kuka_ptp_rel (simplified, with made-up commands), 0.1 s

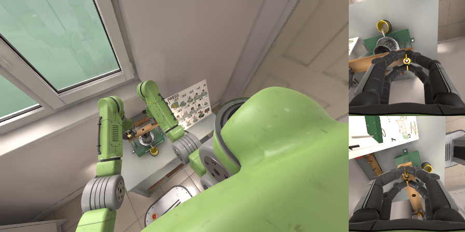R joints 2 -12 70 56 118 150 -48, 506 -213 213, 0 0 -100, -96 28 0, 0, tips 18 -10 146, 18 4 145, -18 9 146, -18 -4 146. L joints -29 8 57 44 124 143 48, 511 -44 212, 0 0 -100, 27 96 0, 0, tips 19 5 145, 18 -9 146, -18 -5 145, -18 9 145. Torso joints 770. Base. Camera 94 -46 847, 47 -36 -81, -61 -79 0

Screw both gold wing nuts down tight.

R: PTP_REL {A1 0.00, A2 0.30, A3 -0.69, A4 0.56, A5 -0.38, A6 0.44, A7 11.70}
L: PTP_REL {A1 -0.05, A2 0.05, A3 0.57, A4 -0.97, A5 0.28, A6 -0.47, A7 -12.11}
L: SET_middle({middle_x 0.0, middle_y -0.3, middle_z 1.1})
